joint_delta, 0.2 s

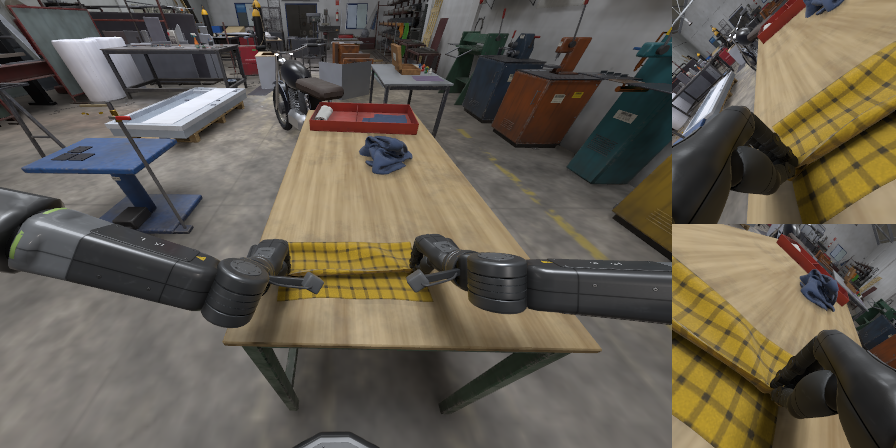R joints 115 59 -120 132 29 -60 90, 496 -195 835, 26 4 -96, 96 11 26, 0, tips 15 40 125, 21 49 125, 4 48 125, -13 47 122, -28 49 109. L joints 122 35 -127 132 33 -73 115, 484 115 835, 26 -1 -97, -97 0 -26, 0, tips 13 -41 124, 21 -48 125, 5 -48 125, -12 -47 122, -28 -49 109. Torso joints 180. Base. Camera 167 -1 1267, 74 -1 -67, -1 -100 0

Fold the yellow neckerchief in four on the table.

R487504484512469495519500t507543475i497475487m501489494r500500500l500500500 L478497495507479485512501t508459475i497524487m500512493r500500500l500500500 T502 B500500500
